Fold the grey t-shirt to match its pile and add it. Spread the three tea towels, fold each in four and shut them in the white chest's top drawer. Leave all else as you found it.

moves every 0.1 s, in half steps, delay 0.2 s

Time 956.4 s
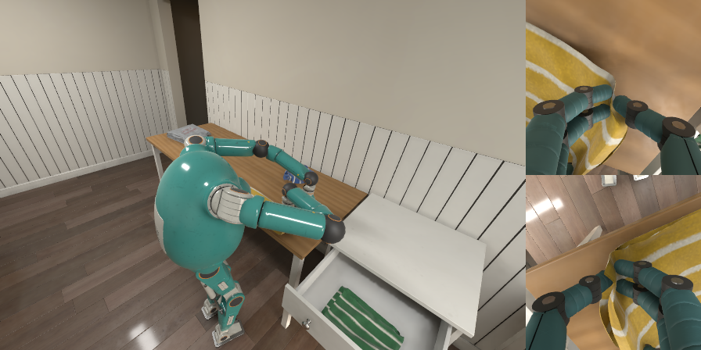C532 R538704453499600504457496590000t500492643i512509645m488509645e565634381 L565704476497600501592503462000t500508643i512491645m488491646e504624512

R493486505 L493486507498502498500
Lt500492497
Li500507497
hold
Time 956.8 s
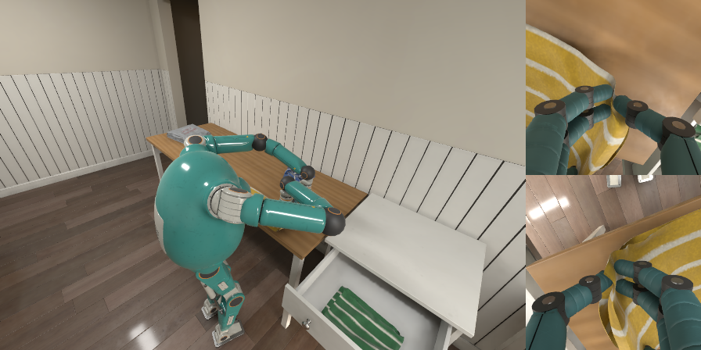C532 R536699454500600500455500589000t500492643i512509645m488509645e566631386 L562699479500600500591500459000t500509643i512491646m488491646e503619519

hold
R495490506500498502500 L493490505500504500500
R491476511500494502500 L487476511500506500500
R484462521500492500500 L478462520500508500500
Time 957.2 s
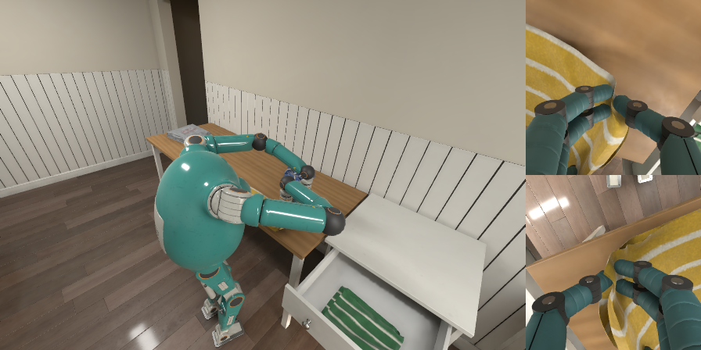C532 R536699455500600500454500589000t500492643i512509645m488509645e566631386 L562699479500600500591500459000t500508643i512491646m488491646e502619520

R477454526500490500500 L469456525500510500500
R473454532500488500500 L467456529500512500500
R471458531500488500500 L465460531500514502500
R469464533500488500500 L462464535500514502500
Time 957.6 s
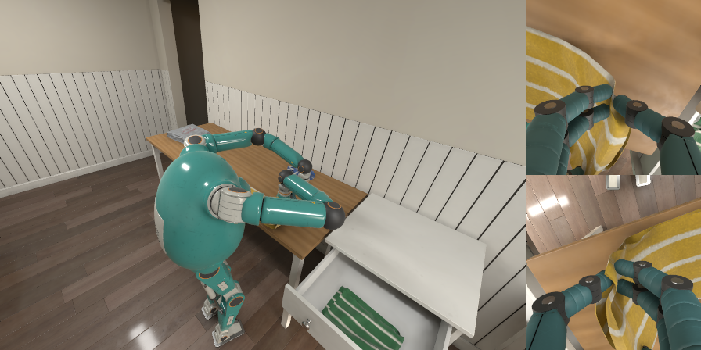C532 R532690459500600500448500586000t500492643i512509645m488508645e567627393 L557690483501600500588499453000t500508643i512491646m488491646e498611528

R466466537500488500500 L460466536500514500500
R464470539500488500500 L458470538500514500500
R462474539500488500500 L460474538500514502500
R469482531500490502500 L467482531500510502500m500508497
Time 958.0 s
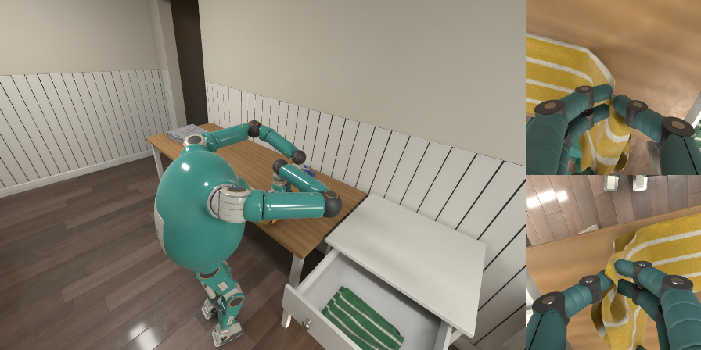C532 R525682467500600500441500581000t500492643i512509645m488508645e566623405 L549682491501600500583500444000t500508643i512491646m488491646e491606538

R480490522 L478490520500506500500
R491496509500498500500 L491496509
Lt500491496i500508497
R500500500 L500500500500500502500
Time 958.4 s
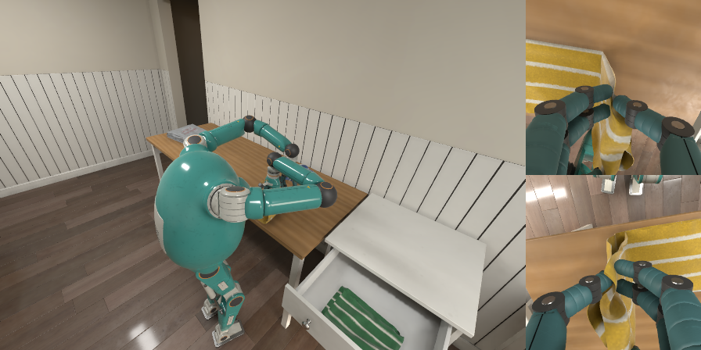C532 R519679473499600500436500577000t500492643i512509645m488508645e564622412 L543679497501600500579499438000t500508644i512491646m488491646e486603544

hold
hold
hold
hold
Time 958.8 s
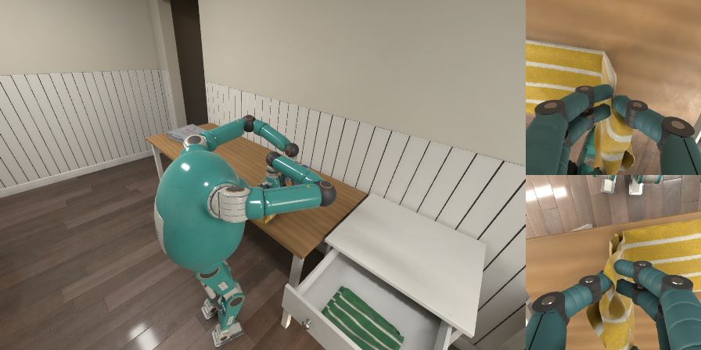C532 R519679473500600500436500577000t500492643i512509645m488508645e564622412 L543678497500600500579500438000t500508644i512491646m488491646e486604544

R502500500
L502502502
hold
hold
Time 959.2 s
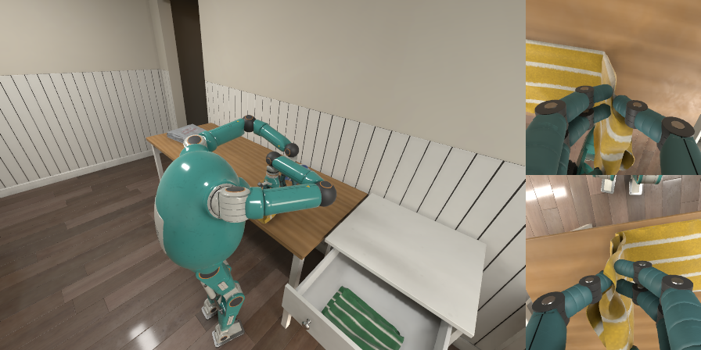C532 R519678473500600500436500577000t500492643i512509645m488508645e564622412 L543679497500600500579500438000t500508644i512491646m488491646e486604544

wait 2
B500501500
B498505500
R500500502 B497511500
L498498502 B495516500
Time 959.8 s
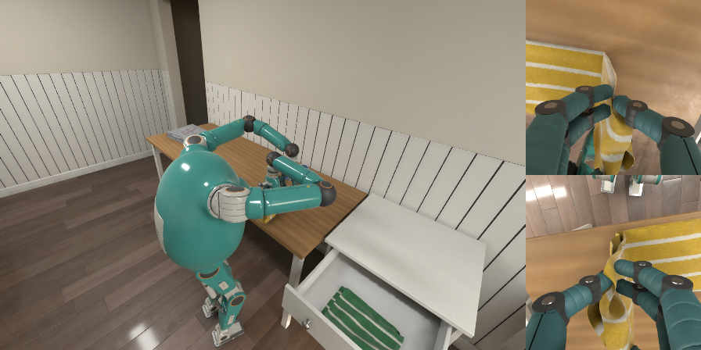C532 R519678473500600500436500577000t500492643i512509645m488508645e564622412 L543679497500600500579500438000t500508644i512491646m488491646e486604544

B494521500
B493526500
B492530500
B490532500
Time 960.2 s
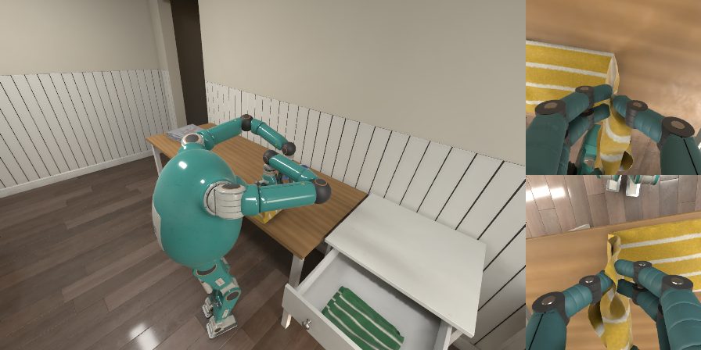C532 R513678478500600500436500577000t500492643i512509645m488508645e557622419 L537679503500600500579500438000t500508644i512491646m488491646e479604550

B490534500
B490536499
B490536499
B489536500
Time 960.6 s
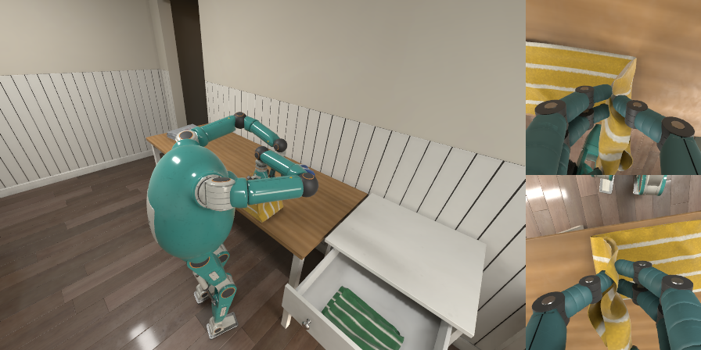C532 R502678489500600500436500577000t500492643i512509645m488508645e546622429 L526678513500600500579500438000t500508644i512491646m488491646e468604561

B490534500
B491532500
B492529500
B493525500
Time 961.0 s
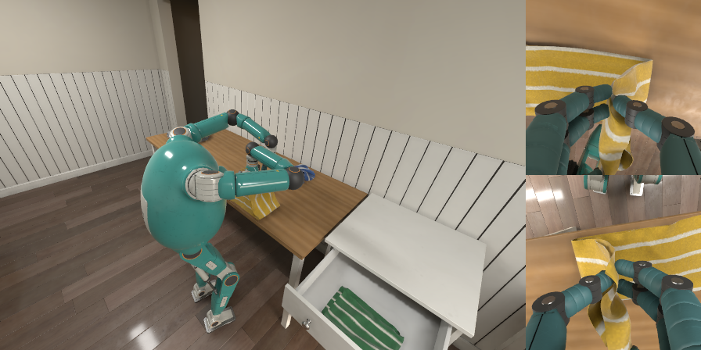C532 R492679498500600500436500577000t500492643i512509645m488508645e537622438 L516679523500600500579500438000t500508644i512491646m488491646e459604569

B494521500
B495516500
B497510500
B498505500
